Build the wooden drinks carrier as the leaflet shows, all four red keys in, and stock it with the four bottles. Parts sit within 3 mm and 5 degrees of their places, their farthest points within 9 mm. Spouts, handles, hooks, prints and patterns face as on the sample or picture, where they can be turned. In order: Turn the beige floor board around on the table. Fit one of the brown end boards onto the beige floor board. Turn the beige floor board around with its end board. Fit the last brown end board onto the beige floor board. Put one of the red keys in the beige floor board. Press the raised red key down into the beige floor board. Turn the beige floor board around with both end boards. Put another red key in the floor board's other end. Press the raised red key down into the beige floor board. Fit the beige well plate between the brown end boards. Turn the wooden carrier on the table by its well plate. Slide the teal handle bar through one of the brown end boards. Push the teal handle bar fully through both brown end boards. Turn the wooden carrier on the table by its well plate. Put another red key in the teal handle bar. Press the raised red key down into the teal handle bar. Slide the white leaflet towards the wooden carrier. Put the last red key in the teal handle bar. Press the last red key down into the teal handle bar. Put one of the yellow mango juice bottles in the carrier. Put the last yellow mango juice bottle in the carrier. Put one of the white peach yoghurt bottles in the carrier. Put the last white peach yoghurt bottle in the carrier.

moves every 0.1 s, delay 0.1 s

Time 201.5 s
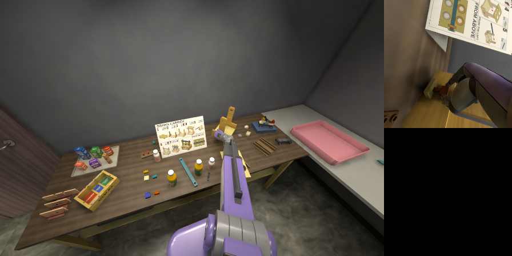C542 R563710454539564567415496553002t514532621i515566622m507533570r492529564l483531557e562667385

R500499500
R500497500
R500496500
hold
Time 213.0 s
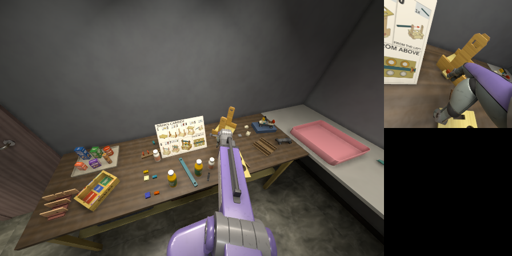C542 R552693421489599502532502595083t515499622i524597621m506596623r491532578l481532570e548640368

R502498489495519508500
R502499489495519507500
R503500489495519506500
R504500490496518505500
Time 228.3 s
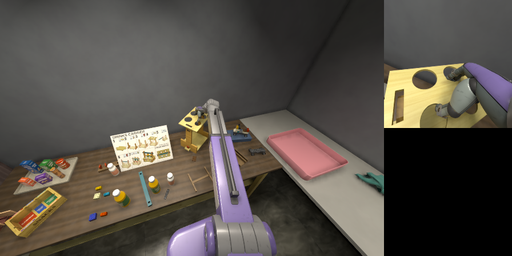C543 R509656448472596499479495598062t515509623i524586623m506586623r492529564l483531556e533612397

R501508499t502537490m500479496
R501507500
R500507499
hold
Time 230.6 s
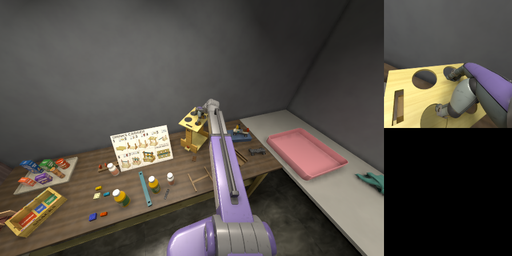C543 R510656448472596498478495597062t515509623i524586623m507586623r492529564l483531556e533612397

hold
hold
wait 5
R500502499
R500506499
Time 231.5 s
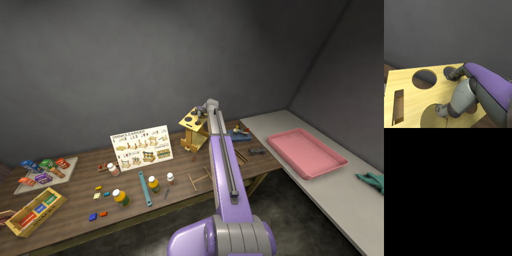C543 R510655448474597500480495598062t515509623i524586623m507586623r492529564l483531556e532611397

R500508499
R501508499
R501508499
R501507499
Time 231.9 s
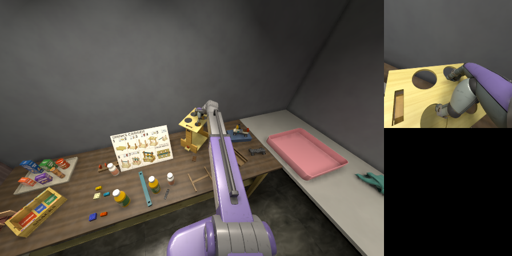C543 R510658448474597500480495598062t515509623i524586623m507586623r492529564l483531556e532614397

R500504499
hold
hold
hold
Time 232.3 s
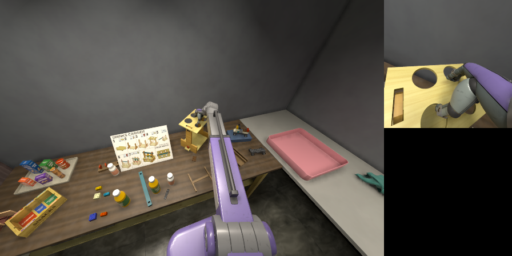C542 R510660448474596499480495598062t515509623i524586623m507586623r492529564l483531556e532616397

hold
hold
hold
R501497499
R501496499
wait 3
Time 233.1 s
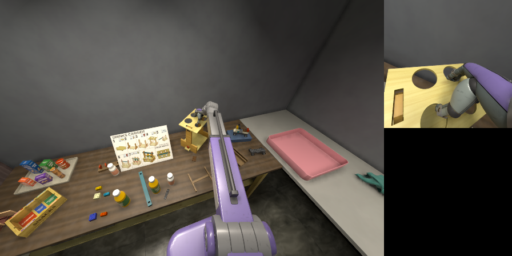C543 R510660448474597499480495598062t515509623i524586623m507586623r492529564l483531556e532615397

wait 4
R499499497
R497499495499500499500
R496499493498500498500
R496499494
R498499495
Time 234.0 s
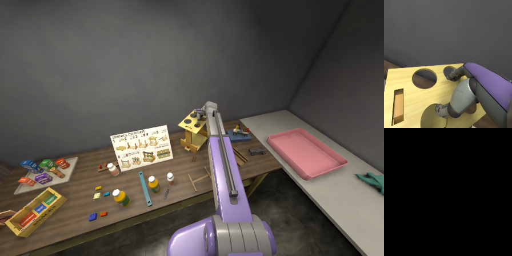C543 R508660446475597498480497598062t515509623i524586623m507586623r492529564l483531556e531615396

hold
hold
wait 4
R501502500499499501500
R501504500498499501500
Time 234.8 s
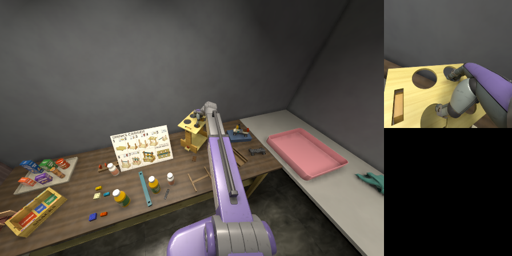C543 R508660446475597497480497598062t515509623i524586623m507586623r492529564l483531556e530614395

R501506500497500501500
R501505499497500501500
R501503499
hold
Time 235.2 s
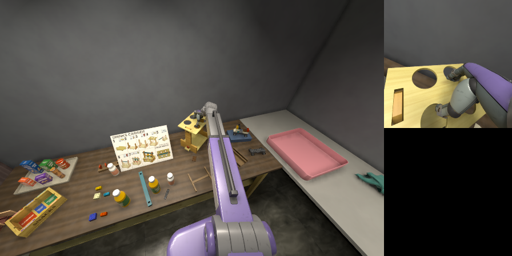C543 R508663446474596493479501598062t515509623i524586623m507586623r492529564l483531556e531616397

hold
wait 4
R501508500
R501517500501500501500
R501524500
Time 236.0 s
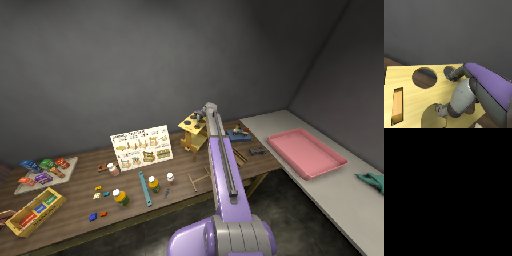C542 R508665446473596493479501598062t515509623i524586623m507586623r492529564l483531556e531617398

R500526499
R501530499
R501535499
R501535500501500500500
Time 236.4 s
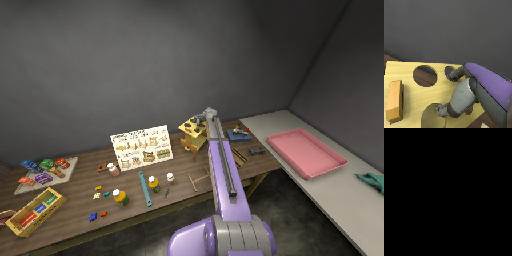C542 R508675446472596493479501598062t516509623i524586623m507586623r492529564l483531556e532626398

R500535499
R500534499
R500534499
R501534499
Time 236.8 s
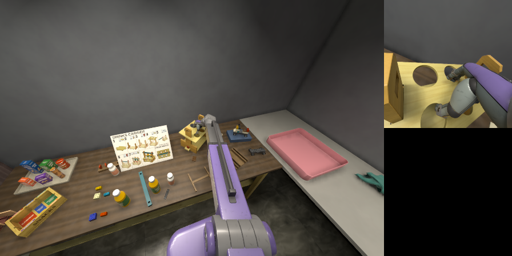C542 R508688446472596494479500598062t516509623i524586623m507586623r492529564l483531556e532637398

R501532499
R500526499
R500519499
R500512499
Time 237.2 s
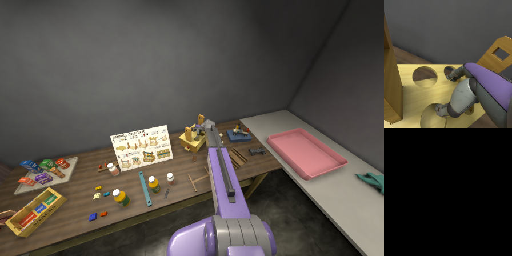C542 R508700446472596494479500598062t516509623i524586623m507586623r492529564l483531556e532647398

R501508500
R500504500
hold
R500500499
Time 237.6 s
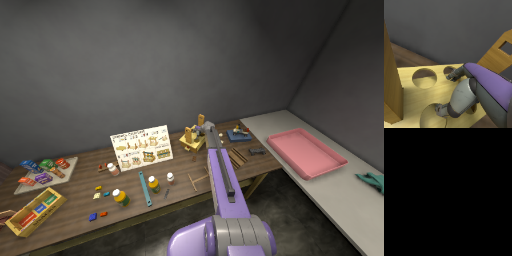C542 R508703446472596494479500598062t516509623i524586623m507586623r492529564l483531556e532650398

hold
hold
hold
Rt500537489i499477498m498478495
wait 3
Rt500529494i499483500m500484497
Rt500510499i500494500m500494499r500500499
Rt500499500i500501500m500501500r500499500
Rr499500500
Rt500499500r500501500
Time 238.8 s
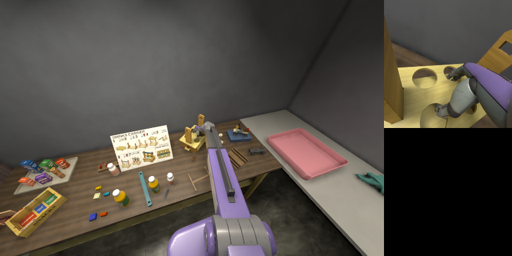C542 R508703446472596494479500598065t516507623i524588623m506587623r492528564l483531557e532650398

Ri500501500m500501500r500501500
Rt500498500i500502500m500503500
Rt500494500i500506500m500507500r500500503l500499504
Rt499492499i500506499m500509500r499501505l500500504
Rt499495499m500505499r499501506l500500509
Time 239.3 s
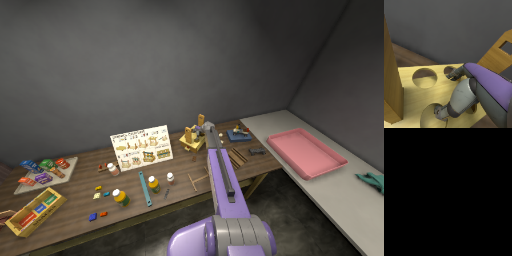C542 R508703446472596494479500598074t516503623i524593622m506592623r492529567l483531559e532651398

Rl500500505
Rm500499500r500501503l500500506
Rr500501503l500500505
Rr500501503
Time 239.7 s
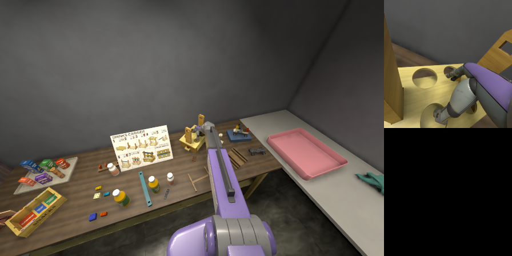C542 R508703446472596494479500598081t515500622i524595622m506596623r492530573l482531565e532651398

R501497499i499500500r500501503l500501502
R501489499r500500502l500501502
R502480499r500500502
R505472496l500501502
